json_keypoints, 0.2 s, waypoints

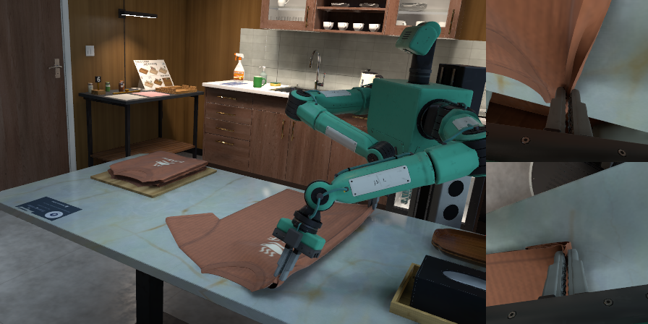R 242 143 806, -16 -27 -95, -65 75 -10, 4. L 692 549 806, 40 11 -91, -65 74 -19, 5. Base. Camera 990 1398 1338, -21 -94 -28, -98 20 6
{"right": {"points": [261.4, 175.1, 920.2, 249.7, 133.5, 807.6, 233.9, 151.8, 805.1]}, "left": {"points": [643.8, 534.9, 915.1, 683.9, 557.8, 803.6, 700.0, 539.4, 808.4]}, "base": [0.0, 0.0, 0.000]}

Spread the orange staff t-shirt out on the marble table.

{"right": {"points": [252.4, 186.7, 908.5, 240.8, 144.5, 796.0, 224.2, 164.1, 793.3]}, "left": {"points": [633.5, 546.1, 903.2, 675.9, 566.7, 792.4, 688.8, 552.0, 796.4]}}
